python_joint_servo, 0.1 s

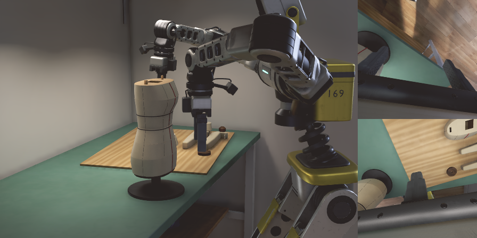R joints 111 59 -94 110 -80 98 75, 416 -262 258, 9 -4 -100, -40 -91 0, 0. L joints 132 54 -125 132 -71 76 -112, 320 200 199, 0 0 -100, 0 100 0, 110. Torso joints 379. Base. Camera 428 1486 524, -4 -98 -20, -100 4 0
right.servo_j([1.946, 1.029, -1.646, 1.927, -1.396, 1.709, 1.315])
right.gripper.move(0.000)
left.servo_j([2.310, 0.943, -2.175, 2.298, -1.240, 1.325, -1.956])
left.gripper.move(0.110)
torso.move(0.379)
base.move(0.000, 0.000, 0.000)

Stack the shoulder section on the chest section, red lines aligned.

right.servo_j([1.929, 1.147, -1.718, 1.927, -1.444, 1.662, 1.191])
left.servo_j([2.312, 0.943, -2.174, 2.298, -1.238, 1.328, -1.957])
